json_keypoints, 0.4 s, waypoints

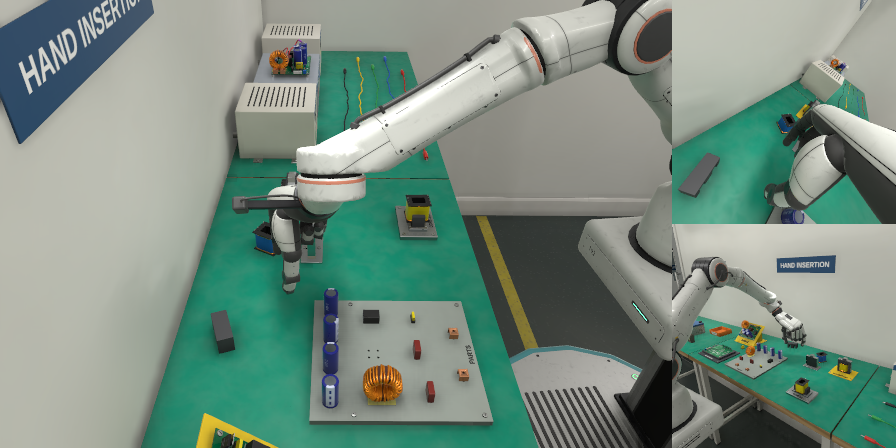R 775 -34 93, 11 2 -99, 14 -99 0, 53, tips 21 16 177, 22 117 178, 9 62 105, -14 57 93, -30 55 85. Camera 766 660 690, -9 -80 -60, -99 11 1
{"arm": {"points": [761.1, -36.3, 212.4, 769.6, 2.0, 93.3, 780.0, -70.1, 93.1], "thumb": [21.0, 15.6, 176.6], "index": [21.6, 117.1, 178.2], "middle": [8.6, 62.3, 104.9], "ring": [-14.2, 57.2, 93.4], "little": [-30.1, 55.4, 84.8]}}

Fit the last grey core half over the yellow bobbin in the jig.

{"arm": {"points": [860.6, 35.1, 190.1, 871.7, 75.2, 71.9, 888.4, 4.9, 71.7], "thumb": [21.1, 15.7, 176.7], "index": [21.7, 117.8, 178.1], "middle": [8.9, 62.3, 104.8], "ring": [-14.3, 57.9, 92.8], "little": [-29.7, 55.6, 84.4]}}
